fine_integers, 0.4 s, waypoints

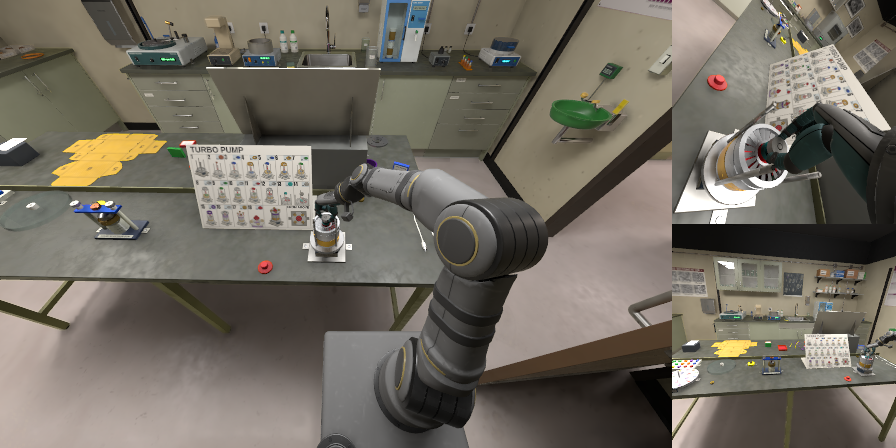R 484 192 165, 2 4 -100, 48 88 5, 11, tips 13 23 104, 13 55 105, 6 36 55. Base. Head 0 50. Camera 17 159 689, 64 0 -77, 0 -100 0
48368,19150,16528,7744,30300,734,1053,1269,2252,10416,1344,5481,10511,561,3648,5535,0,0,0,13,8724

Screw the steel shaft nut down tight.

48365,19129,16534,12556,28564,659,0,1570,4527,9613,1613,3199,9604,563,3700,5331,-1,-9,1,19,8723
